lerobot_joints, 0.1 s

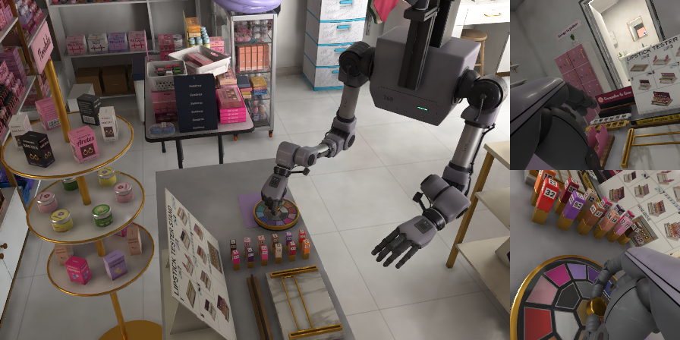R joints -8 4 116 8 -69 -8, 432 -278 28, 2 -3 -100, 99 16 2, 9, tips 15 29 108, 22 60 109, 5 45 62, -12 43 56, -28 40 51. L joints 10 0 120 23 -65 -4, 570 188 222, 43 -34 -84, -86 13 -49, 96, tips 15 12 123, 26 -105 124, 5 -106 125, -16 -106 122, -40 -102 103. Torso joints 504. Base. Camera 1460 426 1102, -64 -50 -58, -62 79 0
{"right_j1.pos": -8.3, "right_j2.pos": 4.5, "right_j3.pos": 115.5, "right_j4.pos": 7.8, "right_j5.pos": -69.2, "right_j6.pos": -7.7, "right_grip.pos": 9, "right_thumb_x.pos": 14.8, "right_thumb_y.pos": 28.7, "right_thumb_z.pos": 108.1, "right_index_x.pos": 22.1, "right_index_y.pos": 60.3, "right_index_z.pos": 109.1, "right_middle_x.pos": 5.0, "right_middle_y.pos": 44.8, "right_middle_z.pos": 62.4, "right_ring_x.pos": -11.8, "right_ring_y.pos": 43.3, "right_ring_z.pos": 55.7, "right_little_x.pos": -27.8, "right_little_y.pos": 40.2, "right_little_z.pos": 51.1, "left_j1.pos": 10.0, "left_j2.pos": 0.1, "left_j3.pos": 120.0, "left_j4.pos": 22.5, "left_j5.pos": -65.1, "left_j6.pos": -3.9, "left_grip.pos": 100, "left_thumb_x.pos": 15.0, "left_thumb_y.pos": 12.0, "left_thumb_z.pos": 123.1, "left_index_x.pos": 25.9, "left_index_y.pos": -105.4, "left_index_z.pos": 124.4, "left_middle_x.pos": 5.0, "left_middle_y.pos": -106.2, "left_middle_z.pos": 125.3, "left_ring_x.pos": -16.1, "left_ring_y.pos": -106.3, "left_ring_z.pos": 121.7, "left_little_x.pos": -39.7, "left_little_y.pos": -102.0, "left_little_z.pos": 103.2, "t1.pos": 504.1, "forward.pos": 0.0, "left.pos": 0.0, "turn_left.pos": 0.0}

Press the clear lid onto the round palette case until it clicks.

{"right_j1.pos": -8.4, "right_j2.pos": 4.5, "right_j3.pos": 115.5, "right_j4.pos": 7.8, "right_j5.pos": -69.1, "right_j6.pos": -7.7, "right_grip.pos": 0, "right_thumb_x.pos": 16.3, "right_thumb_y.pos": 34.9, "right_thumb_z.pos": 106.0, "right_index_x.pos": 21.7, "right_index_y.pos": 54.3, "right_index_z.pos": 106.2, "right_middle_x.pos": 5.0, "right_middle_y.pos": 44.8, "right_middle_z.pos": 62.3, "right_ring_x.pos": -11.7, "right_ring_y.pos": 43.4, "right_ring_z.pos": 55.7, "right_little_x.pos": -27.6, "right_little_y.pos": 40.4, "right_little_z.pos": 51.1, "left_j1.pos": 10.1, "left_j2.pos": 0.1, "left_j3.pos": 120.0, "left_j4.pos": 22.5, "left_j5.pos": -65.1, "left_j6.pos": -3.9, "left_grip.pos": 100, "left_thumb_x.pos": 15.0, "left_thumb_y.pos": 12.0, "left_thumb_z.pos": 123.1, "left_index_x.pos": 25.9, "left_index_y.pos": -105.4, "left_index_z.pos": 124.4, "left_middle_x.pos": 5.0, "left_middle_y.pos": -106.2, "left_middle_z.pos": 125.3, "left_ring_x.pos": -16.1, "left_ring_y.pos": -106.3, "left_ring_z.pos": 121.7, "left_little_x.pos": -39.7, "left_little_y.pos": -102.0, "left_little_z.pos": 103.2, "t1.pos": 504.1, "forward.pos": 0.1, "left.pos": 0.2, "turn_left.pos": 0.0}
